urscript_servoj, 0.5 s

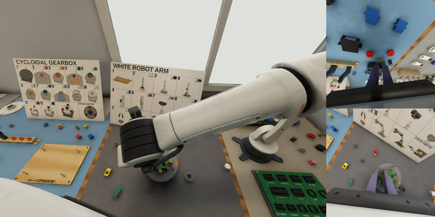R joints 108 -9 -105 111 -99 70 93, 315 124 82, 31 14 -94, 50 -87 4, 21. L joints 122 113 -115 32 104 -55 -46, 130 926 33, 44 38 -81, -65 76 0, 12. Torso joints 321. Base. Head 18 44. Camera 148 25 494, 69 22 -69, 31 -95 0
servoj([1.8935, -0.1634, -1.8239, 1.9336, -1.7275, 1.2138, 1.6214]) # right
rq_move(214) # right
servoj([2.1297, 1.9656, -2.0032, 0.5649, 1.8192, -0.9671, -0.8013]) # left
rq_move(232) # left
set_torso([0.321])
set_base([0.000, 0.000, 0.0000])
set_head([0.3127, 0.7603])

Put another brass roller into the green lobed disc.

servoj([1.9172, -0.1452, -1.7876, 1.9399, -1.6919, 1.2342, 1.6011]) # right
rq_move(220) # right
servoj([2.0456, 1.9717, -1.9136, 0.6105, 1.8020, -0.9894, -0.7605]) # left
rq_move(255) # left
set_head([0.3112, 0.7603])
